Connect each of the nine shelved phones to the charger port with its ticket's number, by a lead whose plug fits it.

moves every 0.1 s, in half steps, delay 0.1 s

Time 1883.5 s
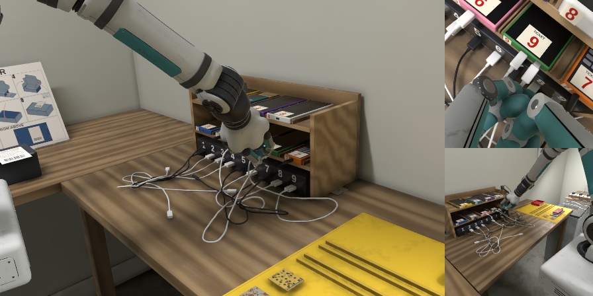C520 R513588486532574559551539423003t500492645i479507589m504506645r513502614l509492616e416481422

R497496505482510479500t500499501
R497496505481510480500
R496496503485508485500
R497496501490504490500
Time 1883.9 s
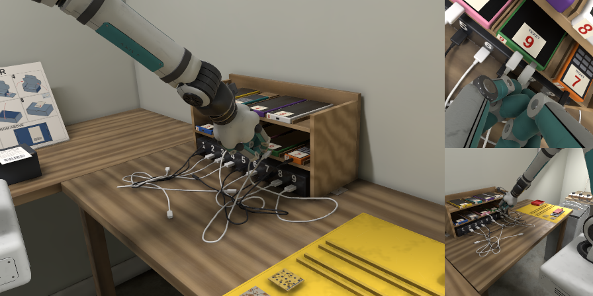C520 R513588487545575548550523416004t500491646i479507589m504506645r513502614l509492616e411479424

R498498499494502494500
R498498499499502497500
hold
hold
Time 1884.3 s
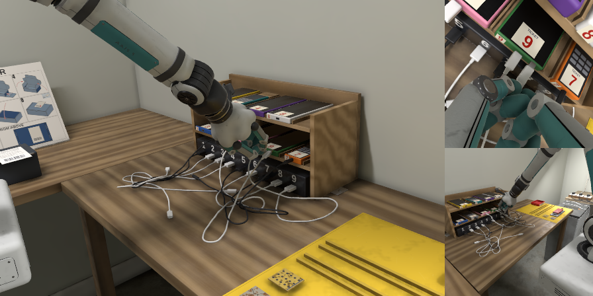C520 R513588487549575544549519415004t500491646i479507589m504506645r513502614l509492616e409479424

Rt500491500m506508501
Rt500481502
Rt500481502m506508501
Rt500482500m507510501
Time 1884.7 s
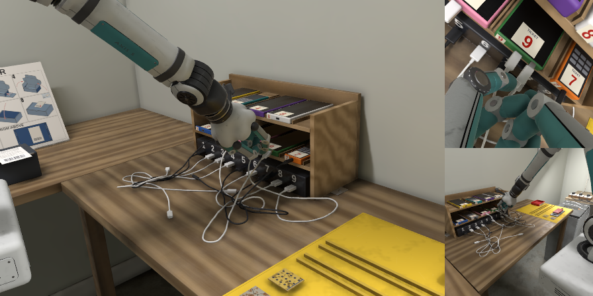C520 R513588487549575544549519415017t500478647i479507589m508511645r513502614l509492616e409479424

Rt500489498
hold
hold
hold
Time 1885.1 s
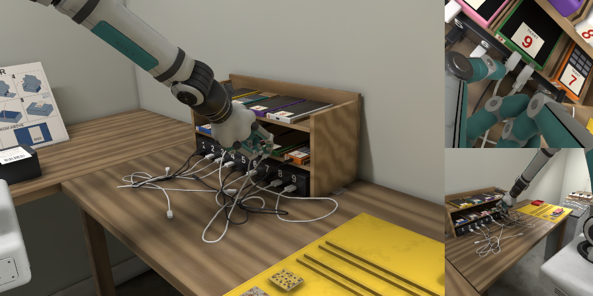C520 R513588487549575545549519415033t500464645i479507589m514519646r513502614l509492616e409479424

Rt500499500
hold
Rt500499501
hold
Rt500510500m496495500
Rt500517502
Rt500518501
Rt500515500
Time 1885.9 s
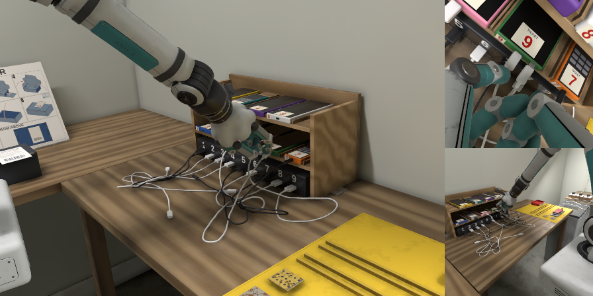C520 R513588487549575545549519415021t500478648i479507589m511516646r513502614l509492616e409479424

Rt500508499
Rt500504499
Rt500502499
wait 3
R501500498504500505500
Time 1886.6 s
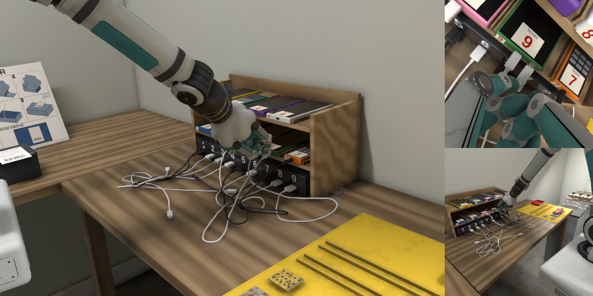C520 R513588487549575545549519415014t500487646i479507589m511515646r513502614l509492616e409479424

R501502498510502510500
R501506498515502515500
R501508498519504520500
R502508497521504521500
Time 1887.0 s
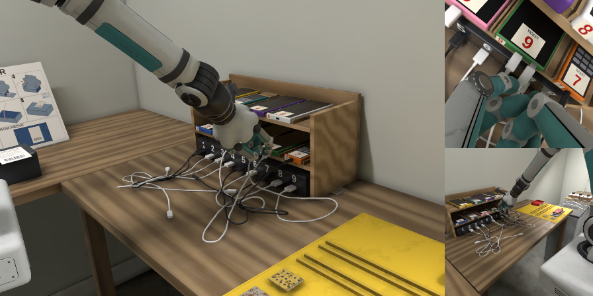C520 R513589487544575549547527416014t500487646i479507589m511515646r513502614l509492616e411480424

R502506497521504521500
R502508497518502517500
R503508499514502512500
R503508499
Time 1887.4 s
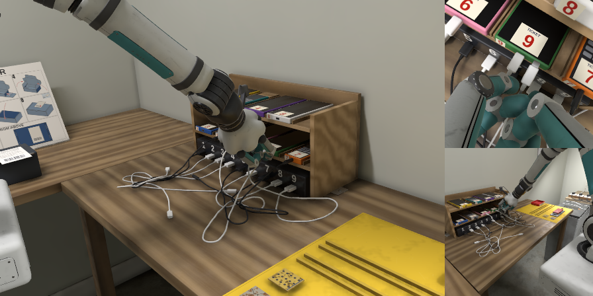C520 R514591487534573559539546420014t500487646i479507589m511515646r513502614l509492616e416482423

R503508499
R502506501
R502506501
R501504498
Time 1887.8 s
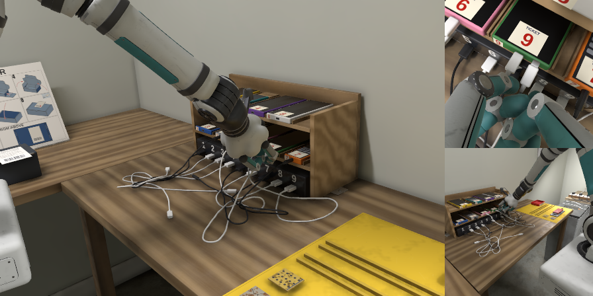C520 R514593488533573561537549421014t500487646i479507589m511515646r513502614l509492616e419483424

R501502498
R500502500
R500502500
hold
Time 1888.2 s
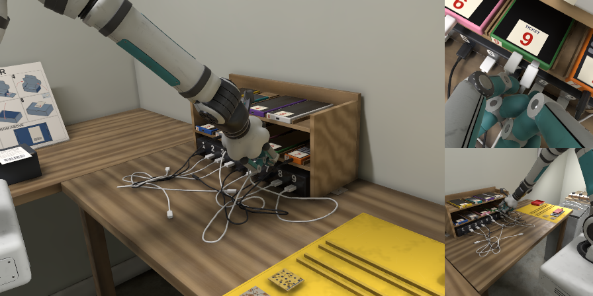C520 R515594488533573560537549421014t500487646i479507589m511515646r513502614l509492616e420484424

hold
hold
hold
hold
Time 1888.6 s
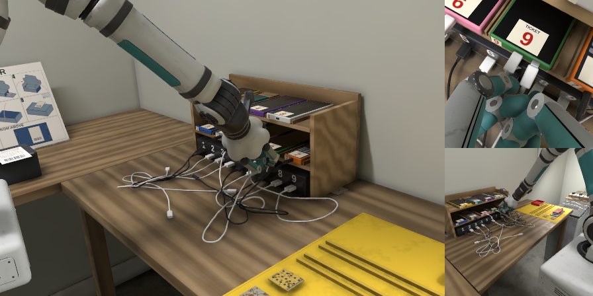C520 R515594488533573560537549421014t500487646i479507589m511515646r513502614l509492616e420484424

hold
hold
Rt500502500m495493500
hold
Rt500502500m496494500
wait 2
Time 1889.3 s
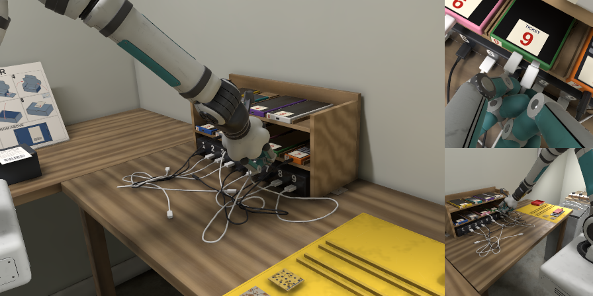C520 R515594488533573560537549421008t500489646i479507589m506509647r513502614l509492616e420484424

hold
hold
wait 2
Rt500501499r499496496l502504496
hold
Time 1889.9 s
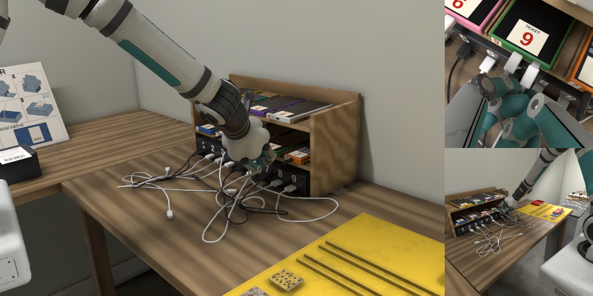C520 R515594488533573560537549421007t500489646i479507589m506508647r513502614l509492616e420484424

hold
Rt500501499r499496496l502504496
hold
hold
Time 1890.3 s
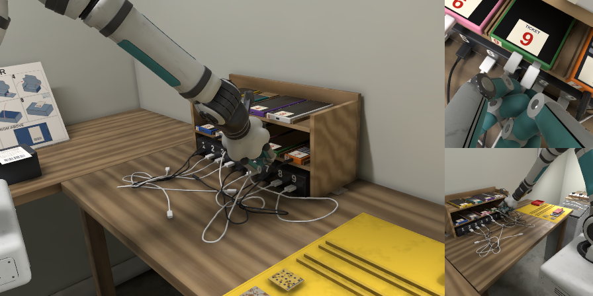C520 R515594488533573560537549421007t500490645i479507590m506508647r513502615l509492616e420484424

Rt500508496m497497498
Rm497496498
Rt500508496
Rt500508496m498495497
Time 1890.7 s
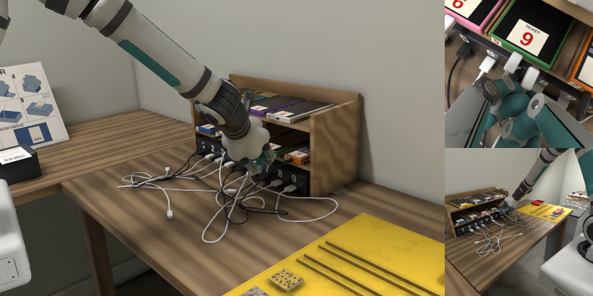C520 R515594488533573560537549421005t500493644i479507590m505509647r513502615l509492616e420484424

Rm499494497
R501498498t500506497m500493497
Rt500504498m500493497
Rt500501499
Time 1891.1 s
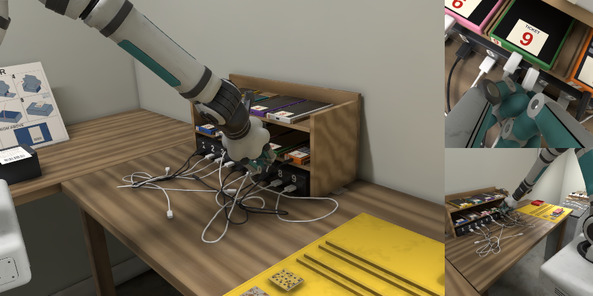C520 R515594488533573560537549421004t500495644i479507590m505510647r513502615l509492616e420484424

hold
hold
hold
R498496499
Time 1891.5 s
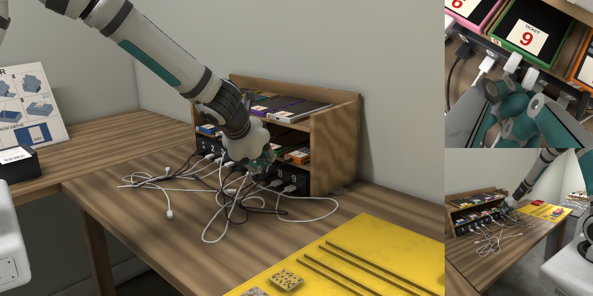C520 R515594488533573560537549421005t500494644i479507590m505510647r513502615l509492616e420484424

R498494499
R499490497
R500486496m499495498
R499482493502500501500m500494498
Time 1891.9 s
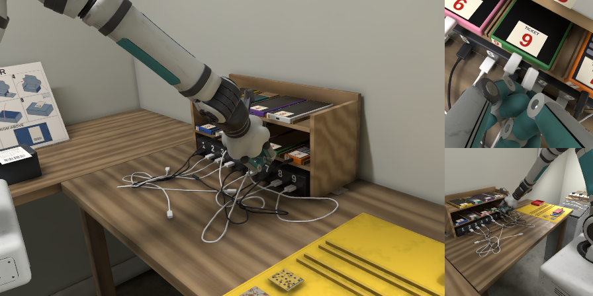C520 R515593488533573560537549421005t500494644i479507590m505510647r513502615l509492616e420483424

R499484493m500493497
R498490495
R499494497t500503498
Rt500504498
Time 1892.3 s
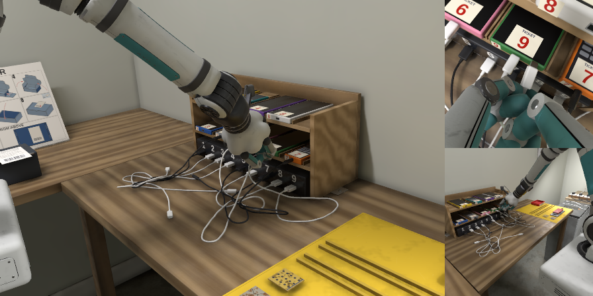C520 R515590487532572561537550421005t500493644i479507590m506509647r513502615l509492616e418483423

hold
hold
R497488496494502499500
R497478494487504495500
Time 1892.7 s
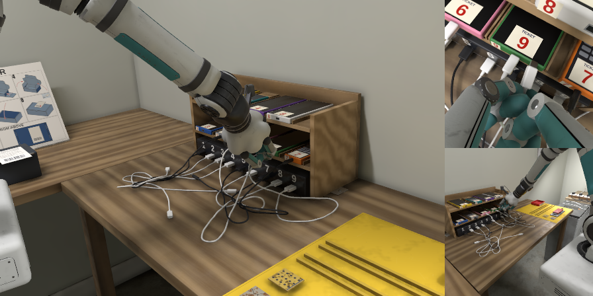C520 R515590486533574559536548420005t500494644i479507590m506509647r513502615l509492616e417482423

R494464490479508493500
R494458490474510493500
R498454492475510491500
R499456493477510492500
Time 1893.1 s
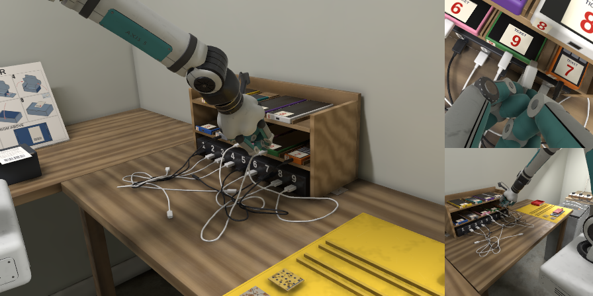C520 R515581484541580544533531411005t500494644i479507590m507509647r513502615l509492616e409478423

R501456494476512494500
R503456495475512495500
R504462497477510496500
R505470498481510496500
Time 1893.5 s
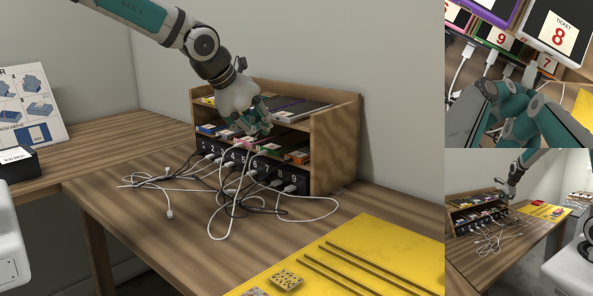C520 R515573483547584526527514405005t500494644i479507590m507509647r513502615l509492616e404477424

R505482498489508496500
R504496497
R503502499498500499500
R501500498
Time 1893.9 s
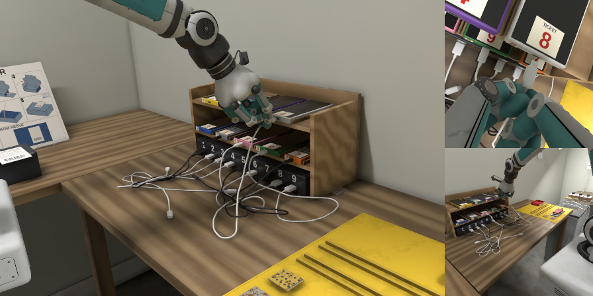C520 R517571484550585519524508403005t500494644i479507590m507509647r513502615l509492616e404477425

hold
hold
R501500498
R503500499
R503500499
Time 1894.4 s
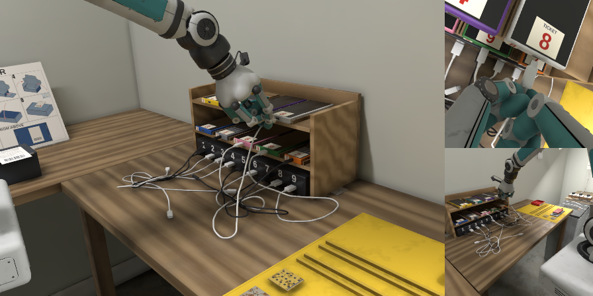C520 R517571484549585519524508403005t500494644i479507590m507509647r513502615l509492616e405477425

R503500499
hold
R500498500
R500496500
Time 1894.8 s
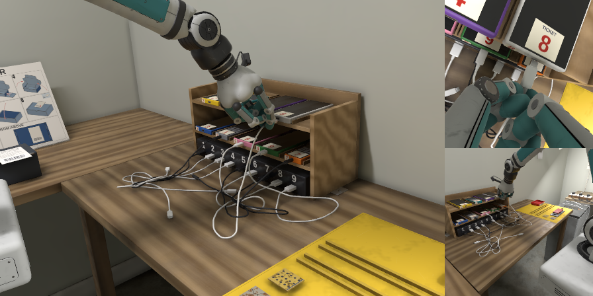C520 R518571484549585519524508403005t500494644i479507590m507509647r513502615l509492616e405478425

R500498500
R501498498
R503498499
hold
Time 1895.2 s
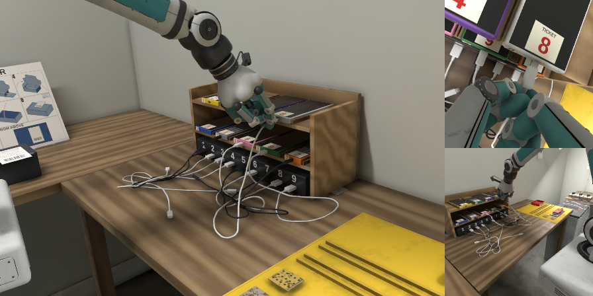C520 R518571484549585519524508403005t500494644i479507590m507509647r513502615l509492616e406478426

R502498501
R502496501
R501496503
R502496501t500505497m497496497
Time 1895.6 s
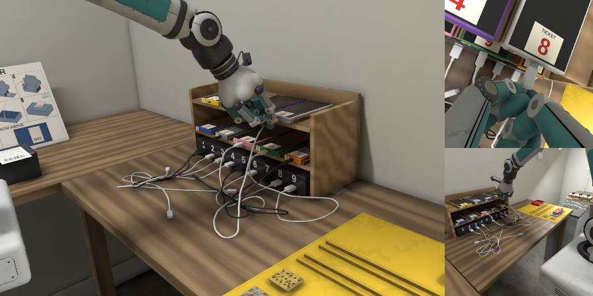C520 R518571485549585519524508403005t500494644i479507590m506509647r513502615l509492616e406478426

Rt500506496m497495497
Rt500507496m498495497
Rt500508495m499494497
Rm500493497
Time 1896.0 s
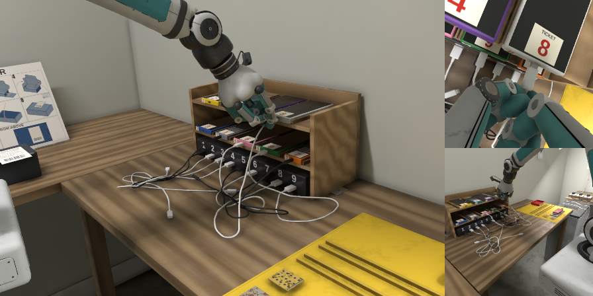C520 R518571485549585519524508403004t500496643i479507590m506510647r513503615l508492616e406478426

Rt500504498m500493498
hold
hold
R501500498
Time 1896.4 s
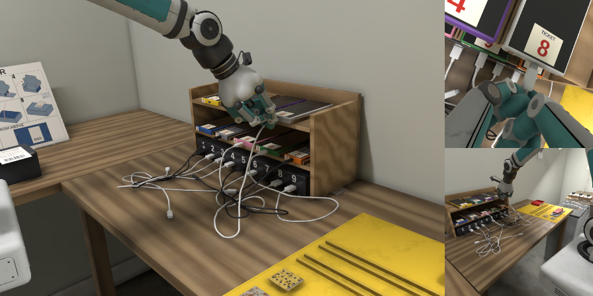C520 R518571485549585519524508403004t500496643i479507590m507510648r513503615l508492616e406478426

R501500498503498499500
R501500498505496498500
R501500498
R501502498504498497500
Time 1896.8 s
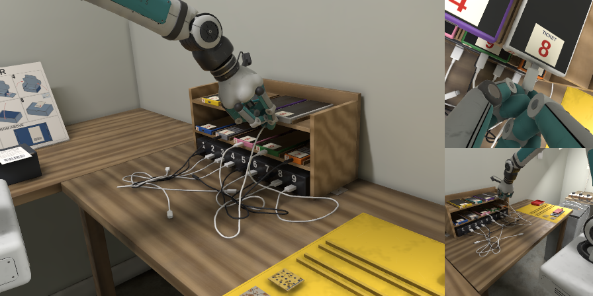C520 R518572485550584522526510404004t500496643i479507590m507510648r513503615l508492616e406478425

R501502498505498496500
R501500498505498498500
R501500498505496498500
R503502499504496497500
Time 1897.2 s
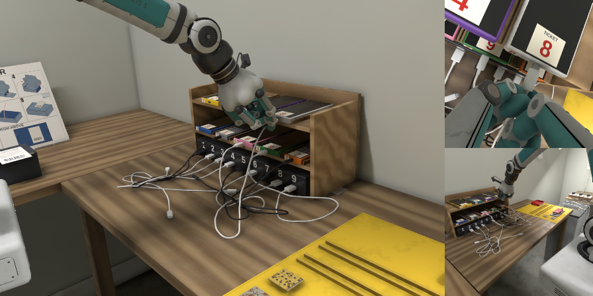C520 R518572485550583525528512405004t500496643i479507590m507510648r513503615l508492616e406478425

R501500498504498497500
hold
hold
R500496500499498497500
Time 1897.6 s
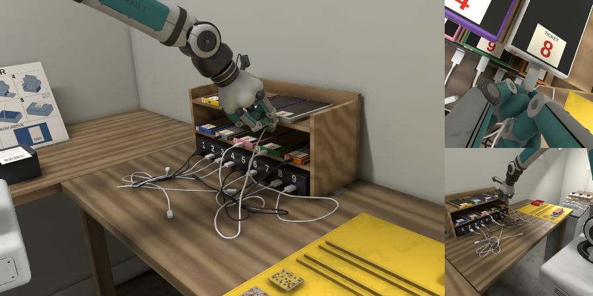C520 R518573485551582527529514405004t500496643i479507590m507510648r513503615l508492616e406478424

hold
R499494502499498497500
R501494503499498497500
R502494501499498497500
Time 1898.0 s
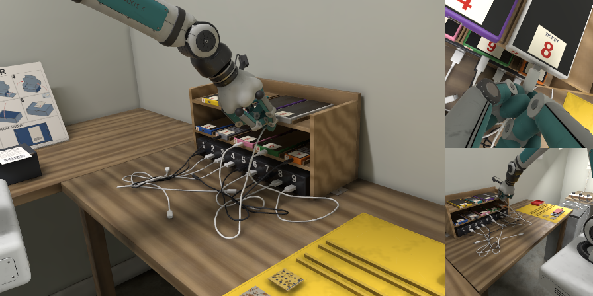C520 R518573485552581527530513406004t500496643i479507590m506511648r513503615l509492616e405478424

R502494501499498497500
R502492501497496496500
R501492503
R501494503499498497500
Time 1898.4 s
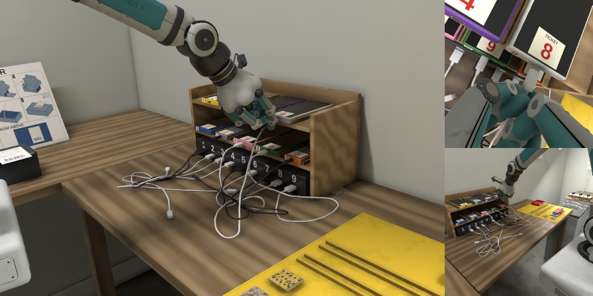C520 R518572485553581527532510406004t500496643i479507590m506511648r513503615l509492616e405477424

R502494501499498497500
R502496501
hold
hold
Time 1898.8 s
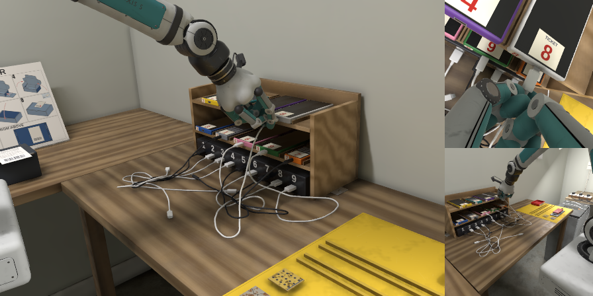C520 R518571486553580527533510406004t500496643i479507590m505511648r513503615l509492616e404477424

hold
R502496501499498497500
R503494502
R503494502499498497500
R504496500497498496500
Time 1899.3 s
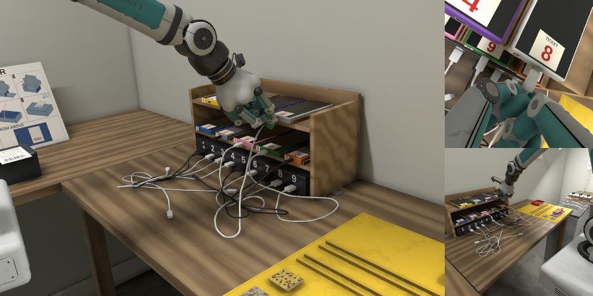C520 R518571486553580527534509406004t500496643i479507590m505511648r513503615l509492616e404477424

R504498500
R503500502499498497500
R503500504497498496500
R504498505
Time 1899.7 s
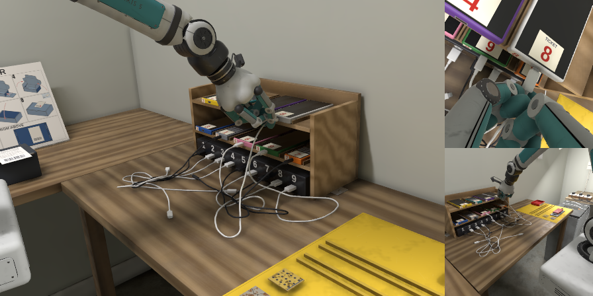C520 R518571486555580526535506407004t500496643i479507590m505511648r513503615l509492616e404477424

R504496505499498497500t500501499l502504496
R503494504497498496500t500500499
R503494504
R503494502498498499500
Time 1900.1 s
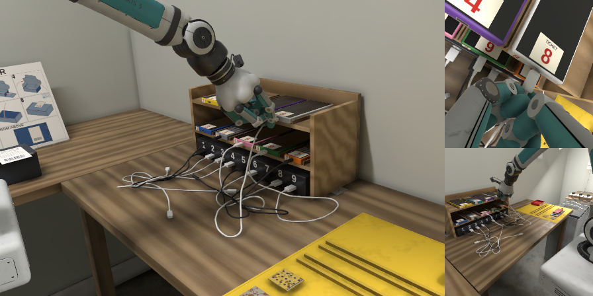C520 R518571486556579525536504407004t500495643i479507590m505511648r513503615l508492616e404477425

Rt500503498
R504498500t500506497
hold
R503498502
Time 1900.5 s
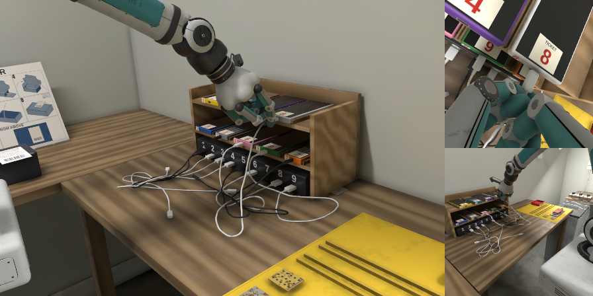C520 R519571486556579525537503407004t500496643i479507590m504511647r513503615l508492616e404477425

hold
hold
R502498501503500502500t500496501
R501498498504500505500t500495502
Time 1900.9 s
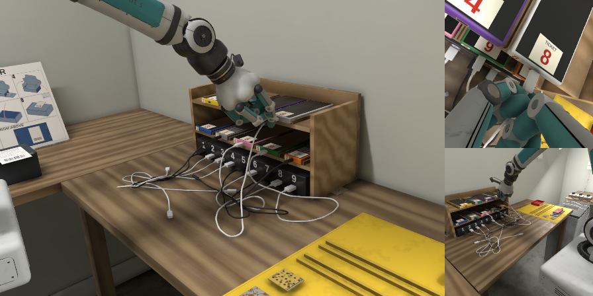C520 R519571486555579525537503407003t500496643i479507590m504511647r513503615l508492616e404477425

R501498498505500507500
R499496497505502507500t500497501
R500496496505502507500t500499500
R499498497505500507500t500501499
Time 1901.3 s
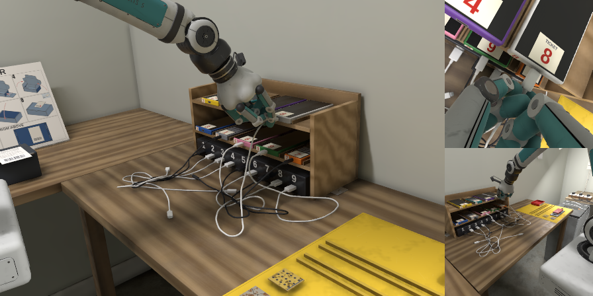C520 R518571486552581527535508407005t500492644i479507590m505509647r513503615l508492616e405477424

R499498497504500505500
hold
hold
Rt500496500m502502500
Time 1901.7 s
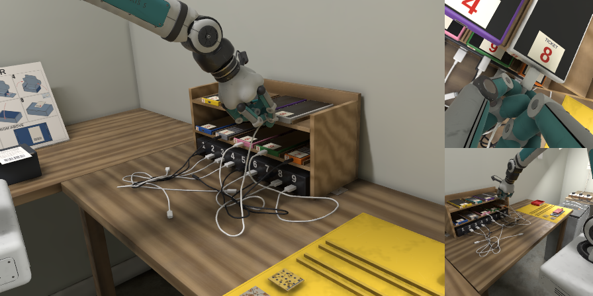C520 R518571486549582529535512407005t500491644i479507590m505508647r513503615l508492616e405477424

Rt500495501
Rt500495501
Rt500495501m503501500
Rt500495501m504501500
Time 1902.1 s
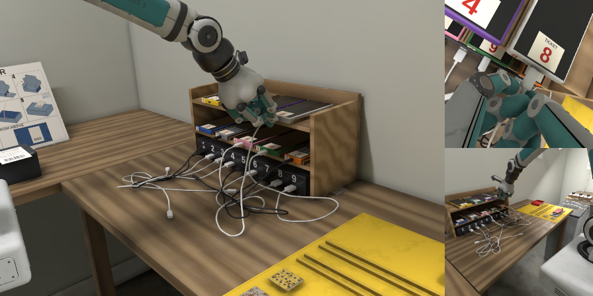C520 R518571486549582529535512407010t500486645i479507590m506510646r513503615l508492616e405477424

Rt500495501
Rt500495501m504501500
Rt500495501m503501500
Rt500495501m502502500
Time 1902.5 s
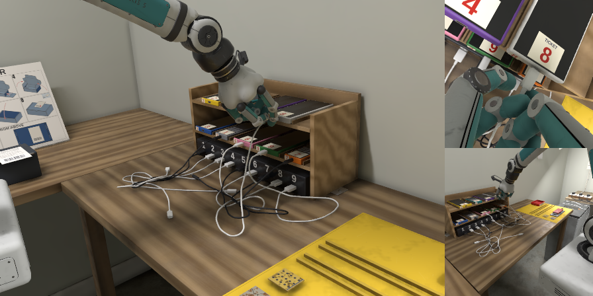C520 R518571486549582529535512407016t500480646i479507590m509511646r513503615l508492616e405477424

Rt500495501m501503500
Rt500495501m500503500
Rt500495501m501503500
R497498496t500493498m503505501r497485486l507513485
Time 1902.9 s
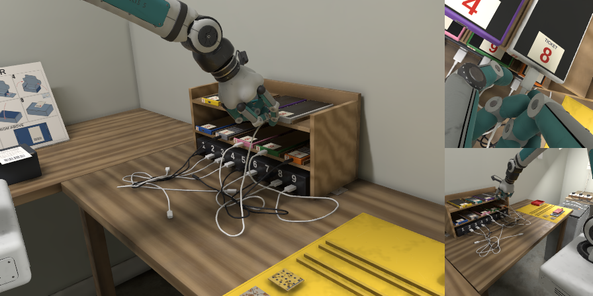C520 R518571486549582529535512407022t500474647i479507590m510514646r513503615l508492616e405477424

R498498492503502502500
R499496490508502502500t500498497
Rt500502497r497485486l507513484
R500498496502500501500
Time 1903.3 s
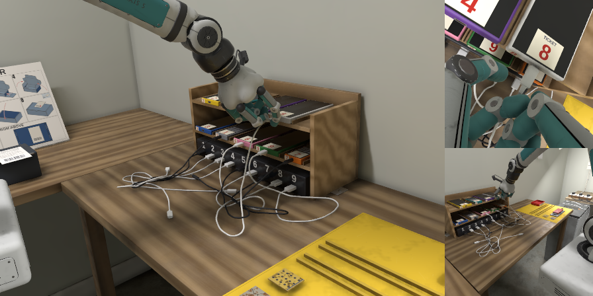C520 R518570485549582531534515407029t500468645i479507590m513518647r513502614l509492616e405477423

R499498497t500501499
hold
Rt500511501m495493500
Rt500517501
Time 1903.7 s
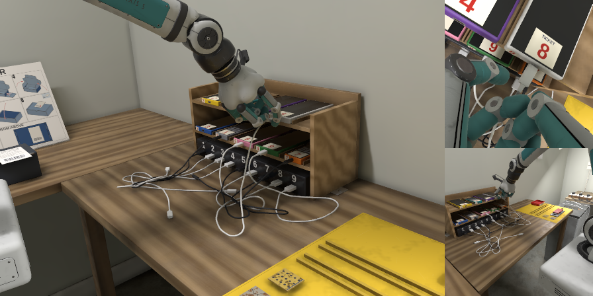C520 R518570485548582531534515407028t500470643i479507589m513518647r513502614l509492616e405477423

Rt500514502
Rt500505502
hold
hold
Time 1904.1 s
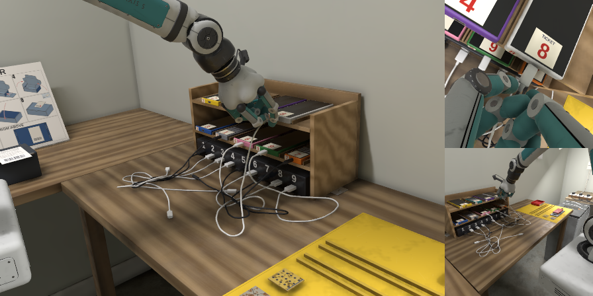C520 R518570485548582531534515407013t500485646i479507589m509511647r513502614l509492616e405477423

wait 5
R500500500
hold
hold
hold
